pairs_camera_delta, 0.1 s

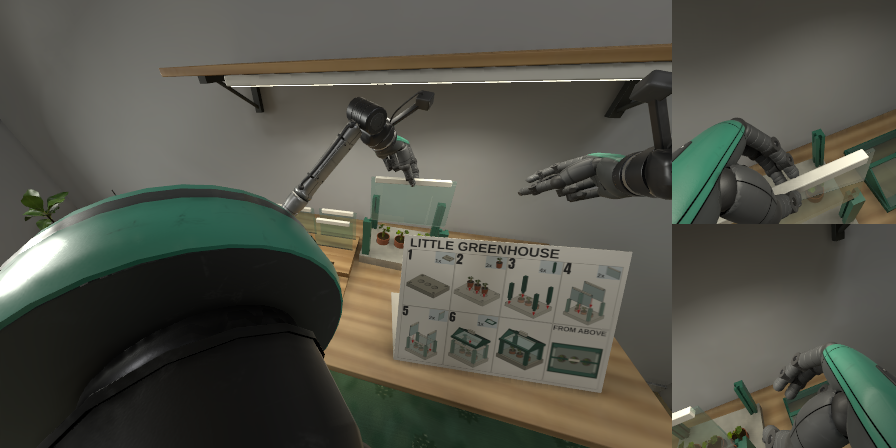R 384 -74 438, -45 21 87, 77 -40 49, 35, tips 15 22 124, 24 72 125, 6 72 125, -10 40 66, -21 39 59. L 195 -117 574, 48 78 40, -32 57 -76, 8, tips 15 -33 125, 24 -57 125, 6 -55 125, -10 -43 56, -22 -41 52. Base. Head 60 35. Camera 585, -4 -80 -60

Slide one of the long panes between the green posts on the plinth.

R: position x=+0 y=+0 z=-1 rotation rx=+0.1 ry=+0.0 rz=+0.0 grip=+1 thumb thumb_x=+0 thumb_y=+0 thumb_z=+0 index index_x=+0 index_y=+0 index_z=+0 middle middle_x=+0 middle_y=+0 middle_z=+0 ring ring_x=+0 ring_y=+0 ring_z=+0 little little_x=+0 little_y=+0 little_z=-1 | L: position x=+0 y=+0 z=+5 rotation rx=+0.3 ry=+0.1 rz=-0.3 grip=-8 thumb thumb_x=+0 thumb_y=-8 thumb_z=-2 index index_x=+0 index_y=+3 index_z=-1 middle middle_x=+0 middle_y=+5 middle_z=-2 ring ring_x=+0 ring_y=+0 ring_z=+0 little little_x=+1 little_y=+1 little_z=+1 | base forward=+0 left=+0 turn_left=+0.0 | head pan=-0.1 tilt=+0.0
